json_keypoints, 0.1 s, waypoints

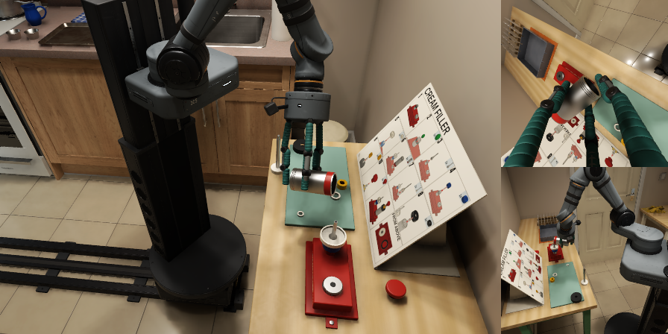R 534 -41 1032, 31 -47 -83, -94 -29 -19, 60. Base. Camera 863 -567 1615, -51 55 -66, 75 66 -2
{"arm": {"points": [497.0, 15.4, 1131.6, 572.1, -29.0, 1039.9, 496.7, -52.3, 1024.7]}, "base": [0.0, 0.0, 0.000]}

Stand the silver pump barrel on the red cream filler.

{"arm": {"points": [530.6, 5.4, 1140.7, 609.9, -46.7, 1058.5, 553.1, -93.7, 1067.0]}, "base": [-0.1, -0.2, 0.000]}
